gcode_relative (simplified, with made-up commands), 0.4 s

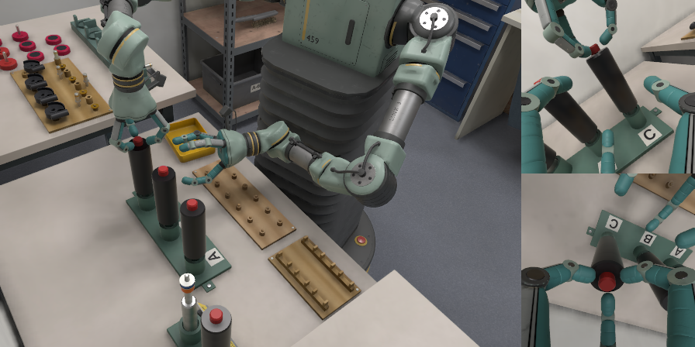R 563 -195 214, 0 0 -100, 41 91 0, 34, tips 0 -25 132, 21 13 133, -21 12 132. L 486 -137 155, 83 -56 0, -56 -83 0, 99, tips 0 57 147, 50 -29 147, -50 -29 146. Base. Camera 1047 434 871, -61 -39 -69, -59 81 7

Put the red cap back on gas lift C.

T1 G91 G1 X-4.7 Y-5.6 Z33.0 A0.0 B0.0 C0.0 S33.4
T2 G91 G1 X0.0 Y0.0 Z0.0 A0.0 B0.0 C0.0 S98.3
